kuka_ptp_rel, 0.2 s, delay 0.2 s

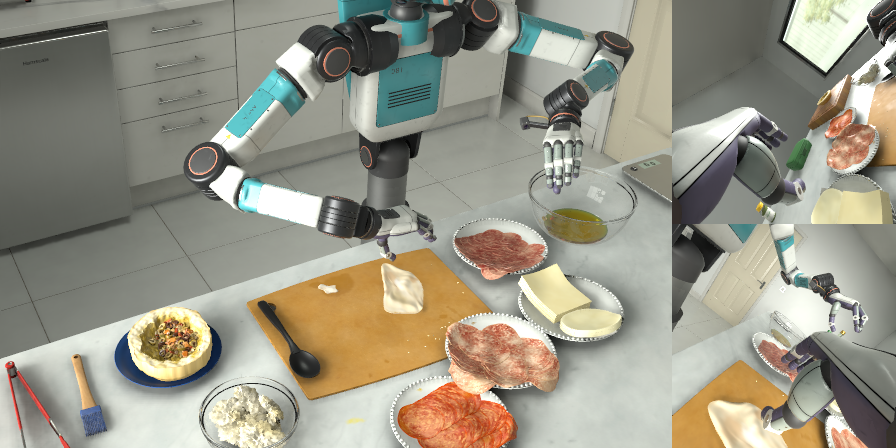R joints 3 57 -14 117 111 -67 -70, 334 -165 94, 0 42 -91, 0 91 42, 68, tips 15 6 122, 21 89 123, 3 89 123, -12 90 119, -28 90 104. L joints 54 66 -64 135 23 -30 40, 473 84 244, 56 -31 -77, -46 65 -60, 60, tips 15 -10 122, 21 -85 123, 4 -85 123, -12 -85 119, -27 -86 105. Torso joints 517. Camera 1549 -1045 1158, -71 42 -56, 49 87 2

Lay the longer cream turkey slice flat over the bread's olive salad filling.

R: PTP_REL {A1 -0.01, A2 -0.22, A3 -0.26, A4 0.16, A5 -0.39, A6 0.21, A7 0.18}
R: GRIP(68.0)
